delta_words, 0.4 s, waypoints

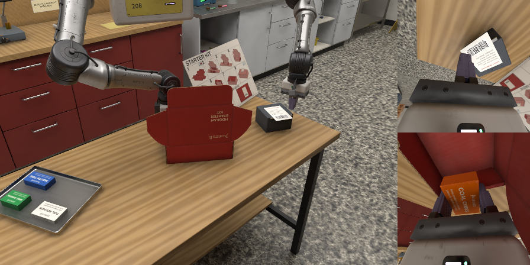R -111 627 1043, -1 100 0, 2 0 -100, 54. L 371 601 1157, 0 100 0, -84 0 54, 0. Base. Camera 740, 0 53 85, 100 0 0

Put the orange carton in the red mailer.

R right 142 down 7 away 13 ccw 6 close 10 L right 0 B500500500
